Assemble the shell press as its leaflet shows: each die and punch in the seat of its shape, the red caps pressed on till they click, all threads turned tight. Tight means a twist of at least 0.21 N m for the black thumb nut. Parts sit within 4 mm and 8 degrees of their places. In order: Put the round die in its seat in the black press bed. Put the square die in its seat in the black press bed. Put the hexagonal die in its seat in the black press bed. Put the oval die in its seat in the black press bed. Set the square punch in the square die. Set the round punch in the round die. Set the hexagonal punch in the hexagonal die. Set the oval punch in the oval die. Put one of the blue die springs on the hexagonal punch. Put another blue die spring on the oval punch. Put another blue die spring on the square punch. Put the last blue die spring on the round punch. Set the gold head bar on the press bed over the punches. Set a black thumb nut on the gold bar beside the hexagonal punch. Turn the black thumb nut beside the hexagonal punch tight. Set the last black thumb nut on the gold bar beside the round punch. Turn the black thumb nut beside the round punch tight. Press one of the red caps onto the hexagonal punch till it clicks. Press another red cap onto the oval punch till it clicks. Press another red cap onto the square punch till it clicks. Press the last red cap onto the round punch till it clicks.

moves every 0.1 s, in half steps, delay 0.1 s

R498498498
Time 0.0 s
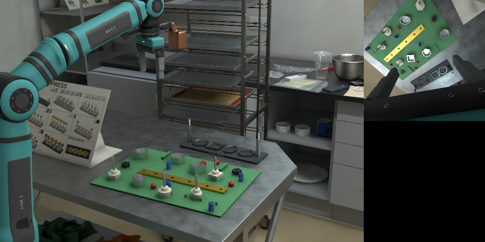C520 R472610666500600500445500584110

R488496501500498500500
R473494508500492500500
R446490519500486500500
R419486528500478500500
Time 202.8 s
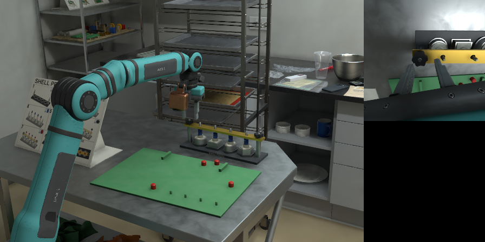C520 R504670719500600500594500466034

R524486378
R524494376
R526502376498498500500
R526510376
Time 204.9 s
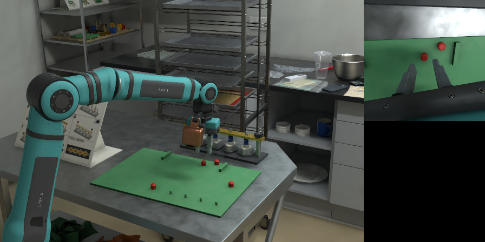C520 R515685669500600500595500468034

R498526502500498500500
R500542502
R500548500
R498544498
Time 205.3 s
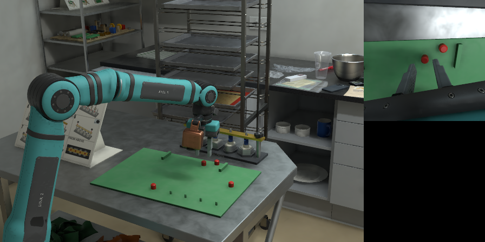C520 R515689670500600500595500469034

R498534498
R498518498
hold
hold
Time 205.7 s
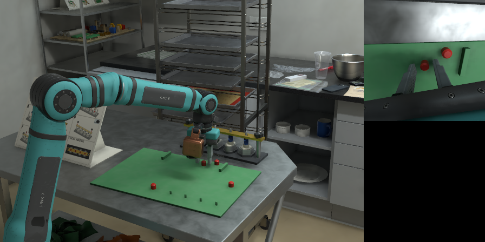C520 R515696669500600500595500469034

R498498500500500498466
hold
hold
hold
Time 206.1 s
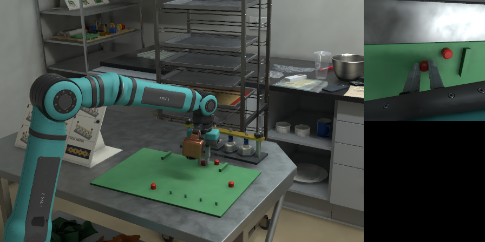C520 R514697670500600500595500469017

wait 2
R500476498
R500454498
R504418500
R510392505
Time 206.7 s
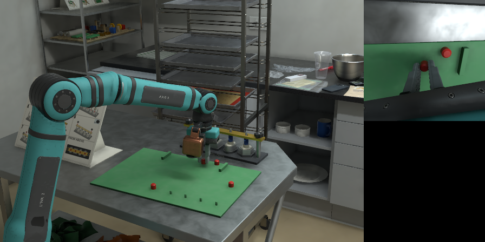C520 R515692670500600500595500469017

R527376513
R544378520
R569396531
R590418543
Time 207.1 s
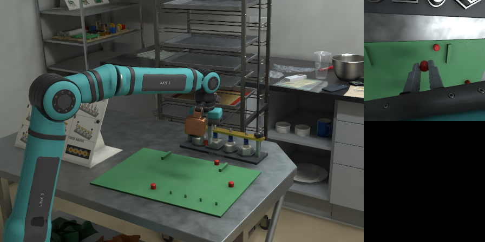C520 R520672672501600500595500469017

R610450551
R619474555
R623494556500502500500
R617502555
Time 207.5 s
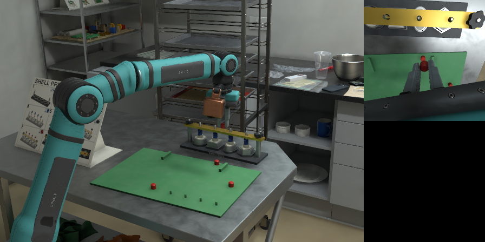C520 R536663679500600500595500469017

R596510545
R571512533
R540508518
hold
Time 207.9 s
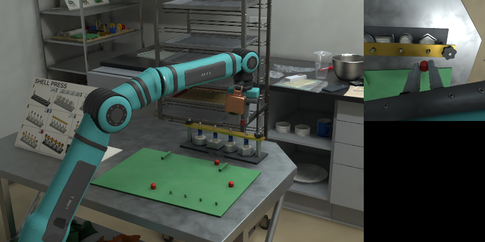C520 R554665688500600500595500468017

hold
hold
hold
R498512500
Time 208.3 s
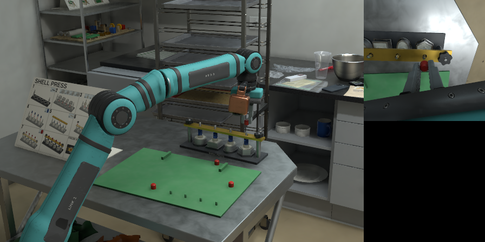C520 R556665689500600500595500468017

R498526500
R498536500
R498534498
R498530498
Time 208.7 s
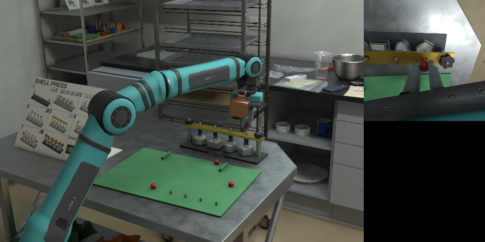C520 R556671689500600500595500468017

R498524498
R498522498
R498520500
R498520500
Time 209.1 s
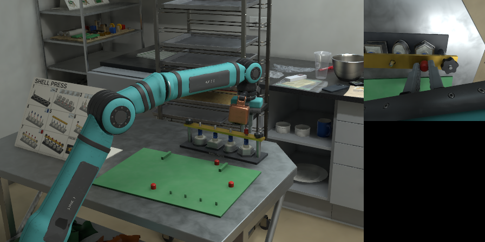C520 R556674689500600500595500468017

R498524500
R498526500
hold
hold
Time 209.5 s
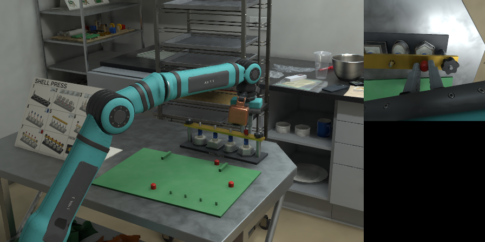C520 R556675689501600500595499468017

R500516500
R500508500
R500500500
R498494498
R498492498
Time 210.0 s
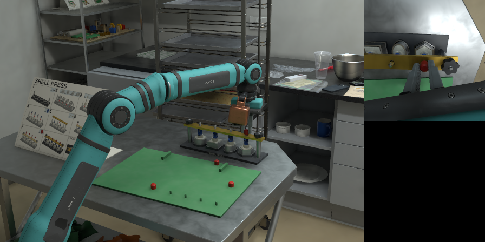C520 R556675689500600500595500468017

hold
hold
hold
R498496498
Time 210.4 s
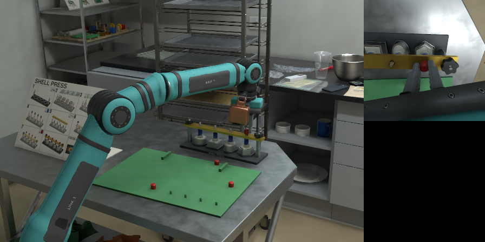C520 R556675689500600500595500468017

R498498498500500500510
R498500498500500500508
R498500500
hold
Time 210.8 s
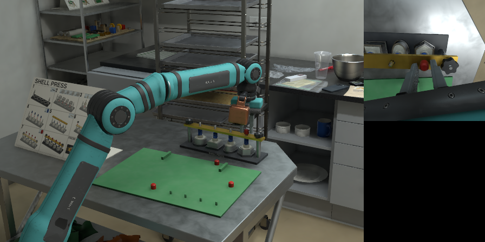C520 R556675689500600500595500468025

R498494500
R496480498
R491464493500500500509
R466456477
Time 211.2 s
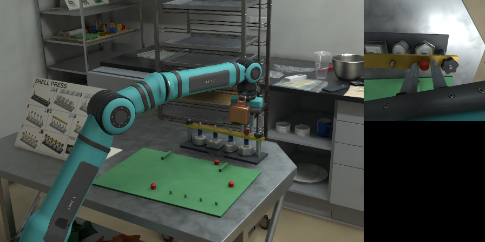C520 R555672689500600500595500468029

R438456458
R409468441
R398482432
R396510432
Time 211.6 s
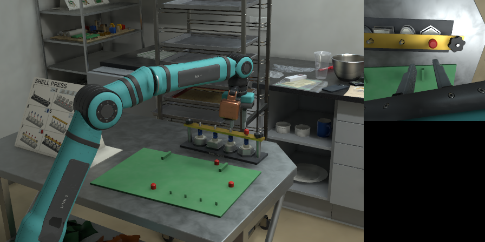C520 R543667680500600500595500468034

R404536435
R423566448
R445584463
R468582479
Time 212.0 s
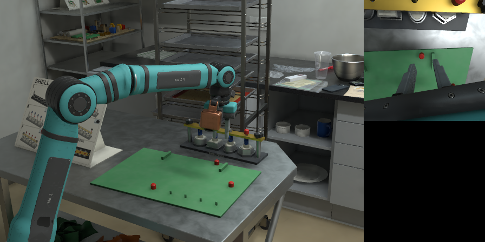C520 R528676671500600500595500468034

R483564488
R492536495
hold
hold
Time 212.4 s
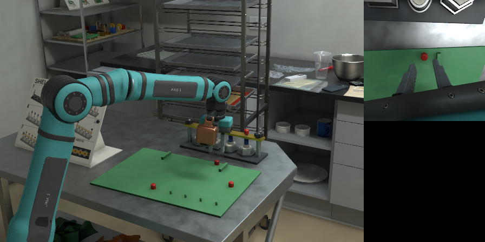C520 R527685670500600500595500468034

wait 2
R500510500
R500526500502498500500
R500542500
R498548498
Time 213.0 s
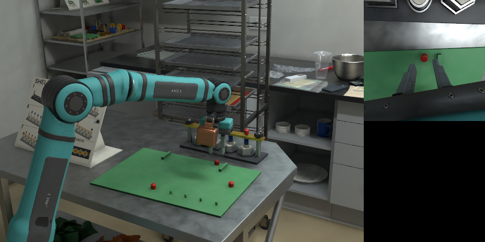C520 R527687670500600500595500468034

R498544498
R498534498
hold
R498506500
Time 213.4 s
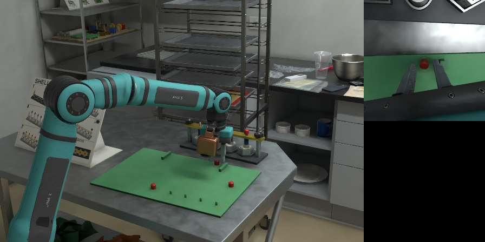C520 R527696670500600501595500469034

hold
R498498500500500500466
hold
hold
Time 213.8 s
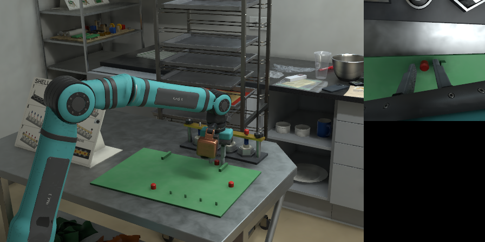C520 R527696670500600501595500469019

hold
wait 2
R500478498
R500454500
R502418502
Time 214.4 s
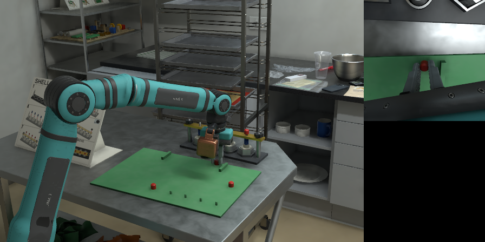C520 R527696670500600501595500469017

R503392508
R508376519
R517374534
R531394559
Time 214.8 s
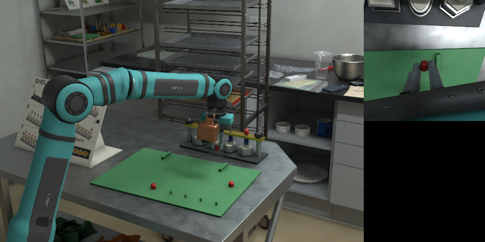C520 R528677672500600501595500469017

R544420583
R553456601
R556482608500500500500
R547500593
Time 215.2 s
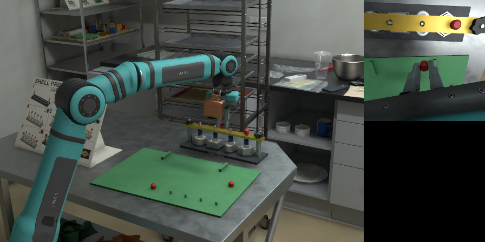C520 R536664686500600500595500469017

R536506570
R518506540
hold
hold
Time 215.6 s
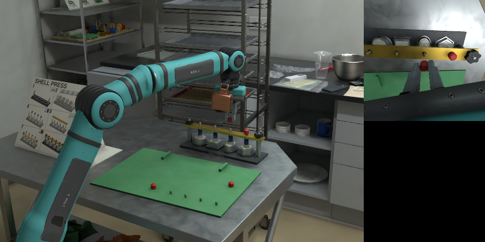C520 R541665697500600500595500469017

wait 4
R500498498
hold
hold
R500516498
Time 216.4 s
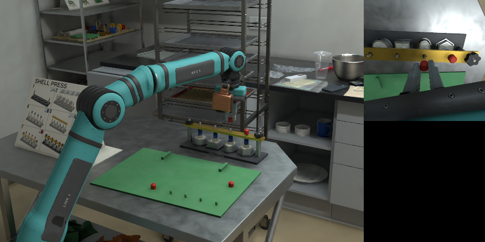C520 R542665698500600500595500469017

R500532498
R500542498
R500536498
R498530498
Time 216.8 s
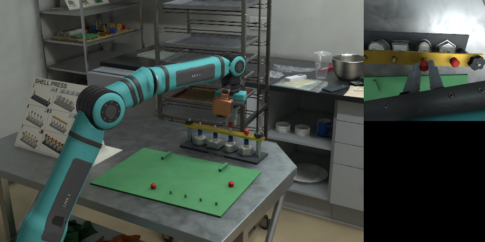C520 R542672698500600500595500469017

R498526498
R498526498
R498524500
R500522498
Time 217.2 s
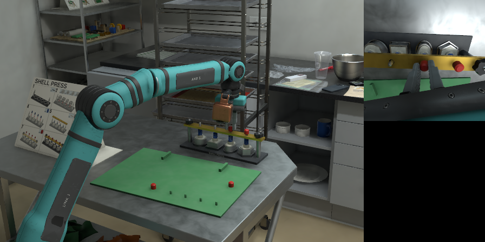C520 R542675698500600501595500469017

hold
hold
hold
hold
R500514498
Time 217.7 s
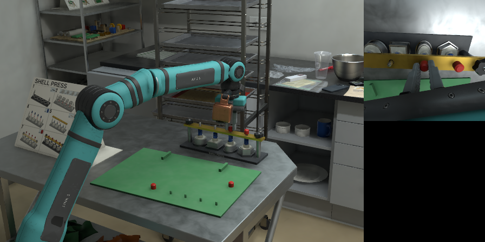C520 R542675698500600501595500469017

R500508498
R498500498
R498494498
R498492498
hold
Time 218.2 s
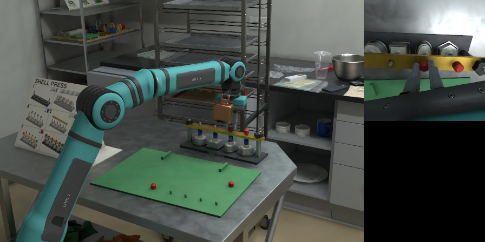C520 R542675698500600500595500469017

hold
hold
R498498498
R498500498500500500510
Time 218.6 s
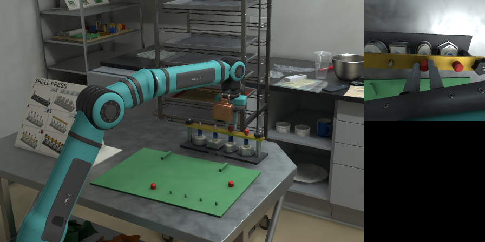C520 R542674698500600500595500469017

R498500498500500500508
R498496498
R498484496
R497470486
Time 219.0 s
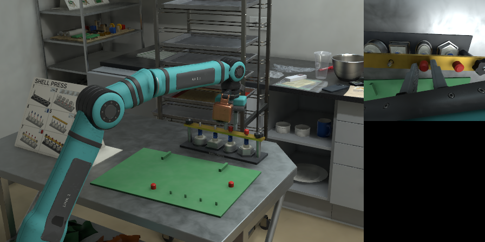C520 R542674698500600500595500469025

R496466453500498500500
R492472417500494500509
R488480388500492500500
R487488378500488500500
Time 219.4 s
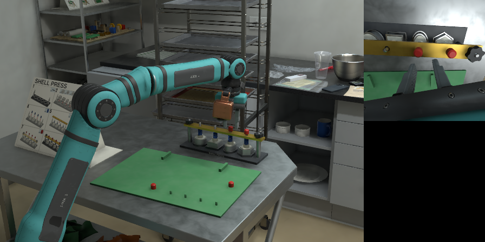C520 R541670689500600500596500471034

R490492374500488500500
R490496372500486500500
R488496372498486500500
R488498372498486500500
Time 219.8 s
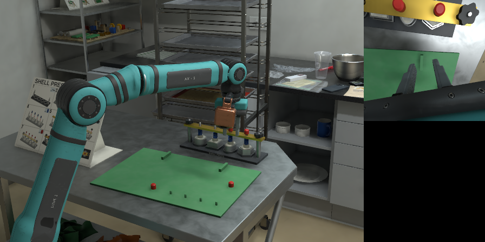C520 R539669665500600501598500479034

R488502374498488500500
R488508374500488500500
R488518376500488500500
R487530382498486500500
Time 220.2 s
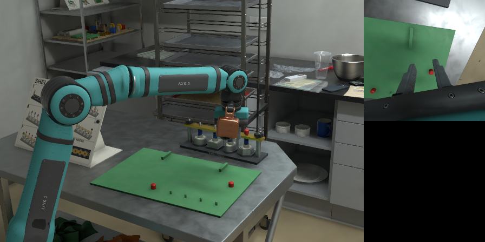C520 R538670646500600501599500486034

R490550397498488498500
R492566417498490498500
R493568445500492500500
R495556469
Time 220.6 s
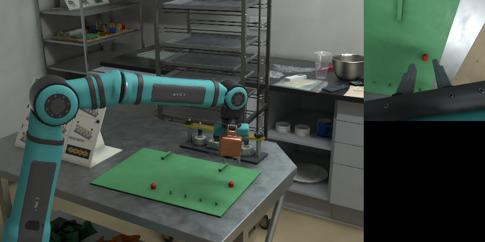C520 R536681627500600501600500493034

R495532489
hold
R498502500
hold
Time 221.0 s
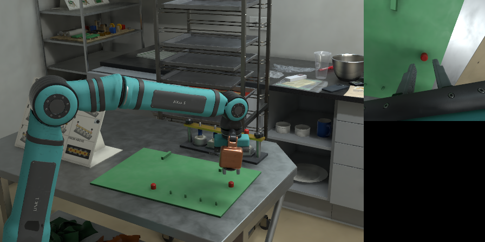C520 R536686626500600500600500494034

hold
R498496500
hold
R496494502
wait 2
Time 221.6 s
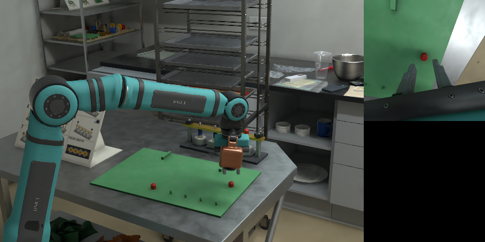C520 R536685626500600500600500494034

hold
R498510500
R498526502498500498500
R498542502
R498548502
